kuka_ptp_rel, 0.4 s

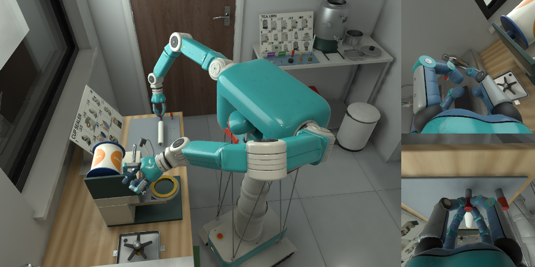R joints 31 95 -96 75 -13 43 4, 236 -633 52, 17 36 -92, -37 89 28, 14, tips 0 -13 124, 14 0 124, 0 15 124, -13 0 124. L joints 117 41 -110 104 -145 48 16, 605 45 429, 87 -26 -41, -31 -95 -5, 6, tips 0 0 123, 19 0 91, 0 -19 91, -19 0 91. Torso joints 533. Base. Camera 660 670 1190, -34 -63 -70, -87 49 -3

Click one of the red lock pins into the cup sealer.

R: PTP_REL {A1 1.43, A2 3.05, A3 -0.01, A4 2.91, A5 -1.76, A6 0.43, A7 1.84}
R: GRIP(0.0)
R: SET_thumb({thumb_x 0.0, thumb_y 17.8, thumb_z -12.5})
R: SET_index({index_x -23.3, index_y 0.0, index_z -18.6})
R: SET_middle({middle_x 0.0, middle_y -23.9, middle_z -18.8})
R: SET_ring({ring_x 24.1, ring_y 0.0, ring_z -19.7})
L: PTP_REL {A1 -0.01, A2 0.12, A3 0.00, A4 0.13, A5 -0.09, A6 0.01, A7 0.05}
L: GRIP(6.4)
